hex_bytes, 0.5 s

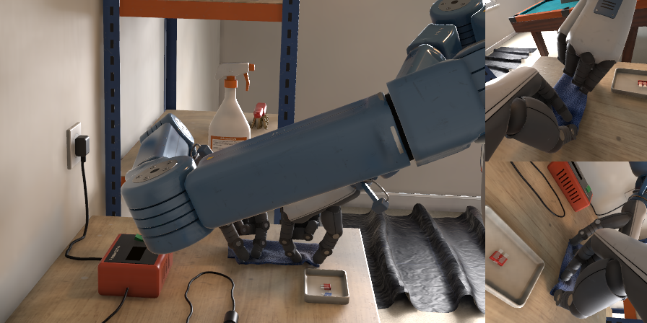R 146 568 1509, 3 93 35, -100 0 9, 7, tips 21 47 176, 22 89 177, 9 61 102, -14 58 91, -30 56 82. L 27 568 1521, 22 93 -28, -79 0 -62, 0, tips 22 -54 175, 23 -84 176, 9 -62 102, -14 -58 90, -31 -56 82. Camera 589, 1 24 97, 100 -3 0

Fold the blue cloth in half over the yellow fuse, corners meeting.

80384E80A800800800FFF8138AA7CE81D7637D780380179780380D7A77FC8167AD8037B47FA800800800FFF80E75F7C68188997D180480179C7F77F37A780D7E67C2
